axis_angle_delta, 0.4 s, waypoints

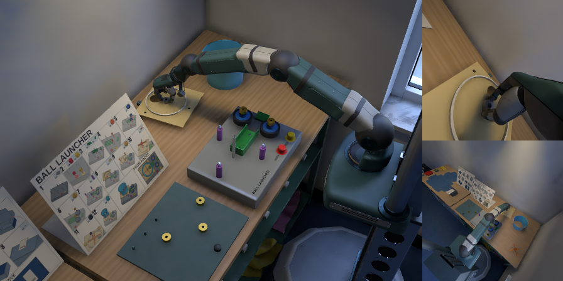R 819 -58 875, 1 -12 -99, 100 7 0, 10, tips 15 28 124, 16 63 125, 7 43 64. Base. Camera 52 1210 2249, 28 -62 -74, -91 -42 0

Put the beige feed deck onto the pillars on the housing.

position: 0.0 -0.2 0.0; rotation: 0.59 -0.05 -0.81 23.2; gripper: 0.0; thumb: 0.2 0.8 -0.2; index: 0.1 -0.8 -0.2; middle: 0.0 0.0 -0.1
base: 0.1 0.0 0.0
